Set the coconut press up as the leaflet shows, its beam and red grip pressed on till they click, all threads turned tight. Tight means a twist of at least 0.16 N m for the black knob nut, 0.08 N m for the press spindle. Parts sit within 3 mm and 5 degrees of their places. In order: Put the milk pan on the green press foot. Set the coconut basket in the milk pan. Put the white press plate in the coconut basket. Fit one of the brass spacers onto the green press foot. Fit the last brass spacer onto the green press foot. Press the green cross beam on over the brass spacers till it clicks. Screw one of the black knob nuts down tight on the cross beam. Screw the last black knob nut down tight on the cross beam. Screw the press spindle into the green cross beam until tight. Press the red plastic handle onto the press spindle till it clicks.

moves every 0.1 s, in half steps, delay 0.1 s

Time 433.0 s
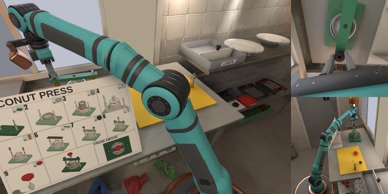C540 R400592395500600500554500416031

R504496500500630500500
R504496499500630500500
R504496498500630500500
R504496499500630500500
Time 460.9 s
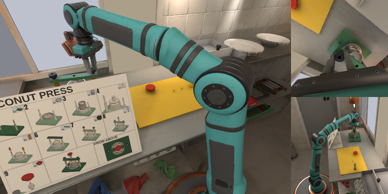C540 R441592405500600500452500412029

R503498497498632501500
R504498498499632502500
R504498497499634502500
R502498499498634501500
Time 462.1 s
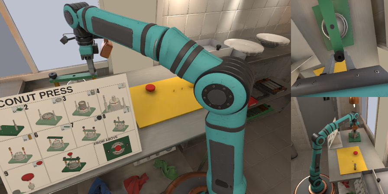C540 R441592405500600500487500599029

R504498498498568500500
hold
hold
hold
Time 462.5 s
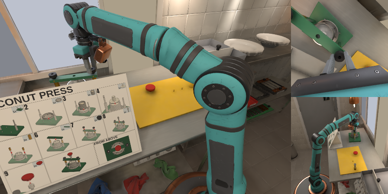C540 R441592405500600500537500593029

R504498499500488500511
R504498499500470500500
R504498499498434501500
R502496499498400501500
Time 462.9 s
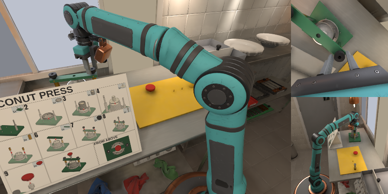C540 R441592405500600501530500595040

R502496500500376500500
R502496498502368500500
R503498496502368500500
R503498497500368500500
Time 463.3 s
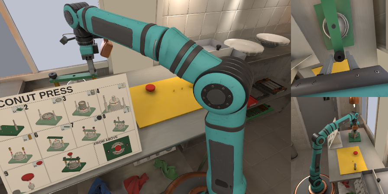C540 R441592405500600500462500592040

R503496499500368500500
R503496500501368501500
R503496498501368502500
R504498499501368502500
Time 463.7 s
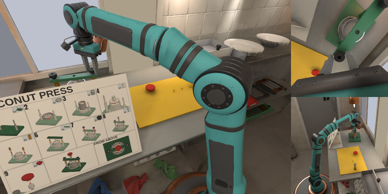C540 R441592405500600500406500534040

R502496500500368500500
R502498500500368500500
R502496499500368500500
R504498497499368502500
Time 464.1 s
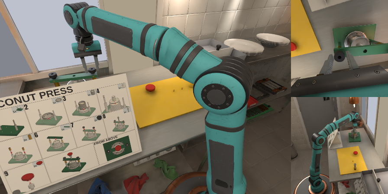C540 R441592405500600500412500453040

R504496498500368503500
R504498499501368502500
R504496498501368502500
R502496500500368500500
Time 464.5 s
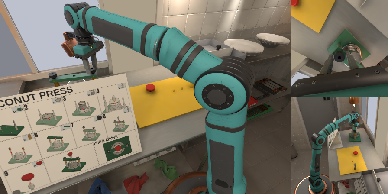C540 R441592405499600500476500403040

R502496500500368500500
R502498500500368500500
R503498499500368500500
R504496498500368500500
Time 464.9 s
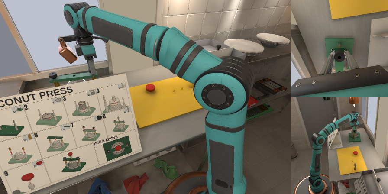C540 R441592405500600500556500417040

R503496497501368501500
R503496498501368502500
R502498499500368500500
R502498500500368500500
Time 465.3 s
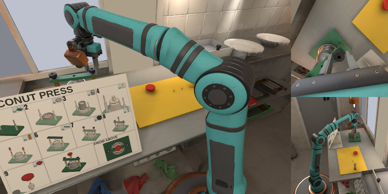C540 R441592405499600500599501485040

R502498500500370500484
R502496499502410501500
R503496499500466500500
R504496498500536500500
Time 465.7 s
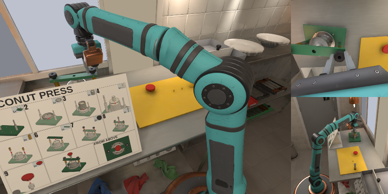C540 R441592405499600500581501558030

R504496498500588500500
R504496498500618500500
R503496499500630500500
R502496498500632500500
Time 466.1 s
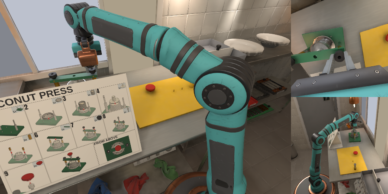C540 R441592405500600500598500522029

R502496500500632500500
R504496499500632500500
R504496498500632500500
R504496499498632501500
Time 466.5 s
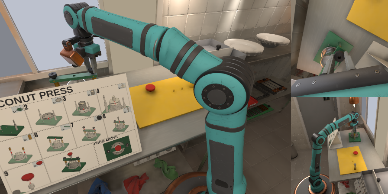C540 R441592405500600500582500442029

R504496498499632501500
R504496498498634499500
R504496499498634499500
R504496498498632500500
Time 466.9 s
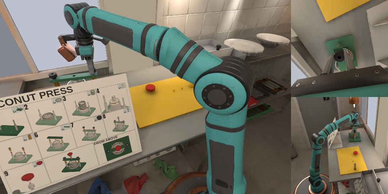C540 R441592405499600500512500401029

R504496498498632500500
R504496499499632498500
R505496497499632498500
R505496496497632500500
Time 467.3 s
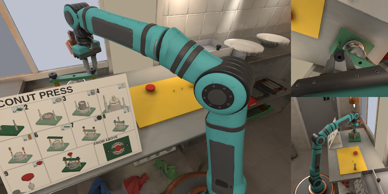C540 R441592406499600500434500425029

R504496498497632500500
R504496497498632499500
R503496497498632500500
R504496496498632500500
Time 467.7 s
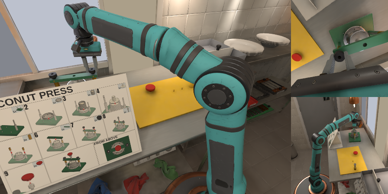C540 R441592406500600500400500498029

R504496497498632500500
R503496497498632501500
R503496498498632501500
R503496497499632501500
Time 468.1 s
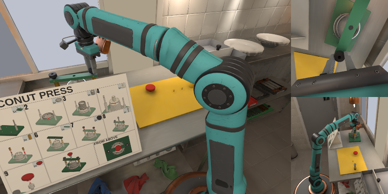C540 R441592406500600500431500573029

R502496497499632502500
R503496499498632499500
R502496498498612500500
R502496498498568500500
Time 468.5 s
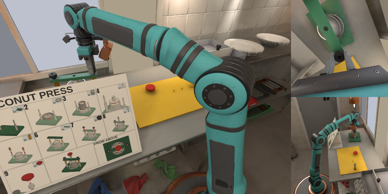C540 R441592405500600500508500600029

hold
hold
hold
R502496499500490500511
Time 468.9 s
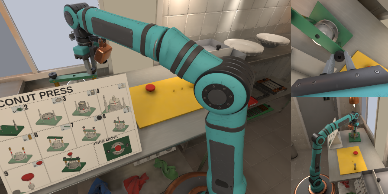C540 R441593405500600500537500593029

R502496499500472500500
R502496499498434501500
R504498499498400501500
R504498497500376502500
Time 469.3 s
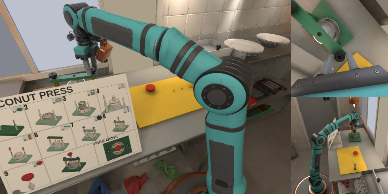C540 R441592405500600500520500598040

R504498498502370502500
R502496498502368500500
R503496499500368500500
R501496498500368500500
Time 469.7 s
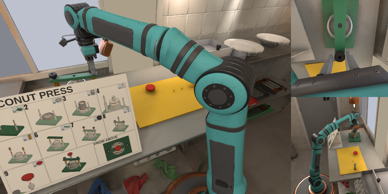C540 R441592405499600500444500583040

R504496499501368501500
R503496498501368502500
R504498499501368502500
R502498500500368500500
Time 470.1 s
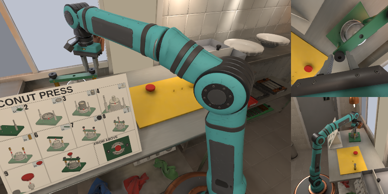C540 R441592405500600500401500514040

R502498500502368500500
R502496499502368501500
R504496497501368503500
R504496498499368502500
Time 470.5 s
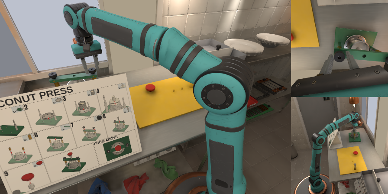C540 R441592405500600500423500436040

R503498500500368500500
R502498499500368500500
R502498500500368502500
R504496498500368502500
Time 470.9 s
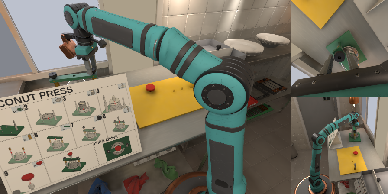C540 R441592405500600500496500400040

R504496499500368500500
R503496499500368500500
R501496498500368500500
R503496500501368501500
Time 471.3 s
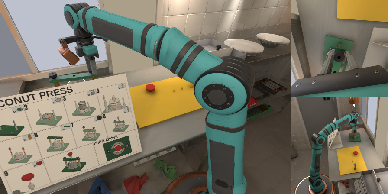C540 R441592405500600500571500430040

R503496498501368502500
R504498499500368500500
R502498500500368500500
R502498500502370500484
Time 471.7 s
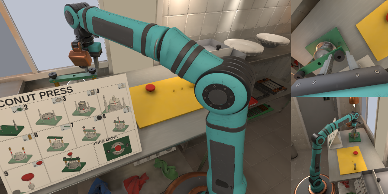C540 R441592405499600500600501506040

R502496499502410501500
R504496497500466500500
R504496498500536500500
R504496498500588500500
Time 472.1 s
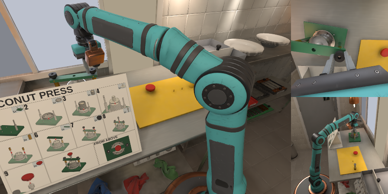C540 R441592405499600500580501560030

R503496499500620500500
R503496499498630499500
R502496498498632500500
R504496498500632500500
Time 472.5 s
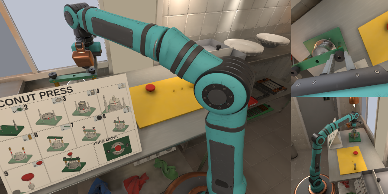C540 R441592405500600500600500500029

R504496499500632500500
R504496498500632500500
R504496499500632500500
R504496498500632500500
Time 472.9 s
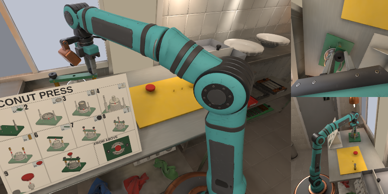C540 R441593405500600500567500426029

R504496498500632500500
R504496499500632500500
R504496498500632500500
R504496498498632500500
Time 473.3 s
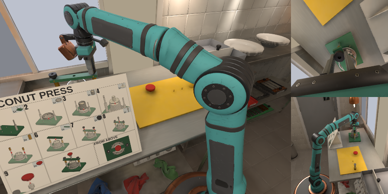C540 R441593405500600500491500400029

R503496497498632501500
R503496498498632501500
R503496497500632500500
R504496498498632499500
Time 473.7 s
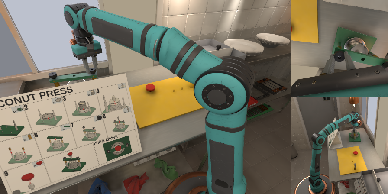C540 R441593406500600500420500440029

R503496497498632499500
R503496497498632500500
R504496498500632500500
R504496497498632500500
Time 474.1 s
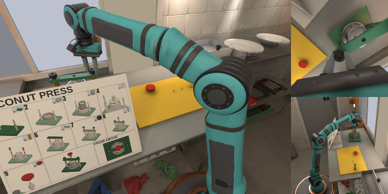C540 R441593406500600500402500519029

R503496497498634501500
R503496498498634501500
R503496497500632500500
R502496497500632500500
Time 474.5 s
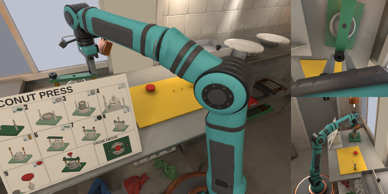C540 R441593405500600500449500586029

R503496499499632502500
R502496498500612502500
R502496498500568500500
hold
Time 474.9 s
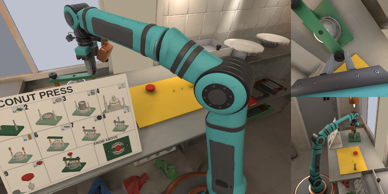C540 R441593405500600500526500597029

hold
hold
R502496499498488501511
R502496499498470501500
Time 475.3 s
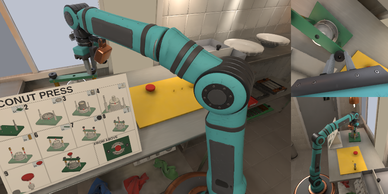C540 R441593405500600500538500593029

R504496499501434502500
R504498499501400502500
R504498499502376502500
R502498500502368500500
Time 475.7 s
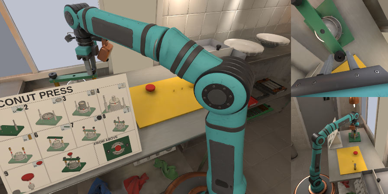C540 R441593405499600500503500600040

R502498498502368500500
R503496497500368500500
R504496498500368500500
R503496500501368501500
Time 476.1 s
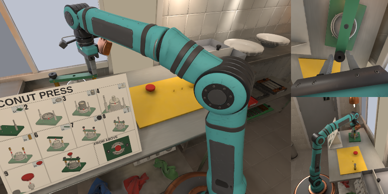C540 R441593405500600500428500570040

R502498499501368502500
R502496499501368502500
R504496497502366500500
R504496498502366500500
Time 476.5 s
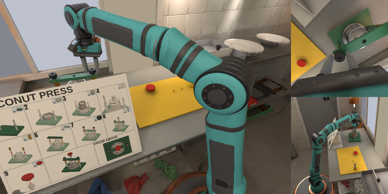C540 R441593405500600500400500493040

R502498499502368501500
R503498499499368502500
R503498500500368500500
R504496499500378500480
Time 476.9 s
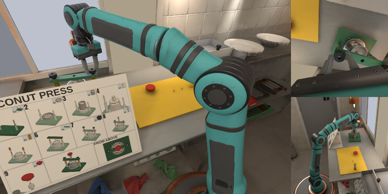C540 R441593405500600500438500421040

hold
R502496499500486500500
R502496498500552500500
R502496498500598500500
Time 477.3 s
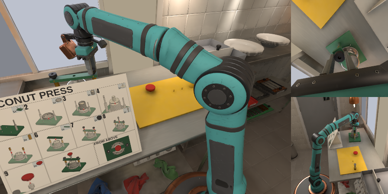C540 R441593405500600500485500401030

R501496498500622502500
R502496499500630500500
R502496499498630501500
R503496500499632501500
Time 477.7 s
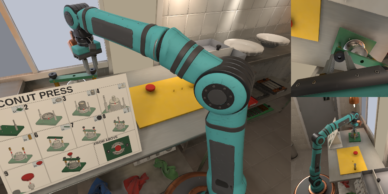C540 R441593405500600500426500433030

R503496499499632502500
R503496499500630500500
R502496498500610500500
R502496500500580502500
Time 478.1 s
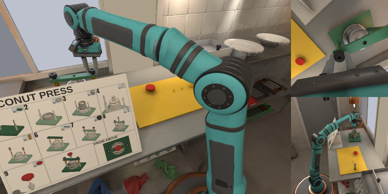C540 R441593405500600500400500509030

R504496499500554500500
R504496499500542500500
R504496498500538500500
R503496498500538500500
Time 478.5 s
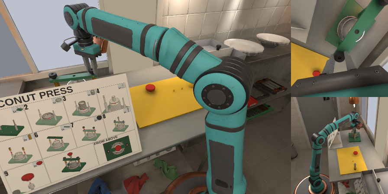C540 R441593405500600500413500549030

R504496499500538500500
R504496499500538500500
R504496499500538500500
R504496499500538500500
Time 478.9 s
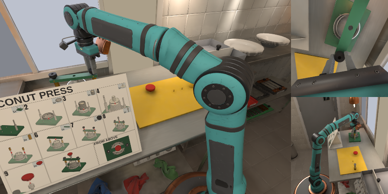C540 R441593405500600500427500569030

R504496498500538500500
R504496498500538500500
R504496498500538500500
R504496498500538500500
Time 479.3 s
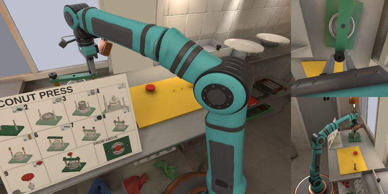C540 R441593405500600500446500584030

R504496497500538500500
R504496500500538500500
R504496500500534500500
R504496499500526500500
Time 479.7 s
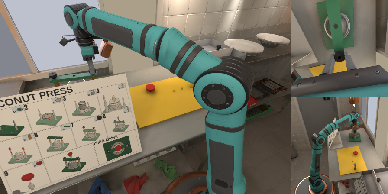C540 R441593405500600500467500595030

R502496499500518500500
R502496499500514500500
R502496498500512500500
R502496498500512502500
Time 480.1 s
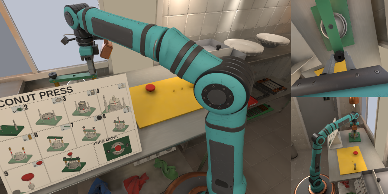C540 R441593405500600500481500598029

R502496498500520502500
R502496498500528500500
R502496498500530500500
R502496498500492500500
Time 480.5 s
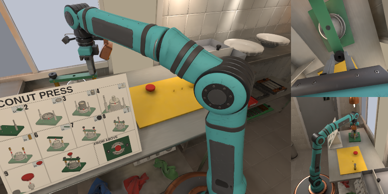C540 R441593405500600500492500600029

hold
hold
hold
hold
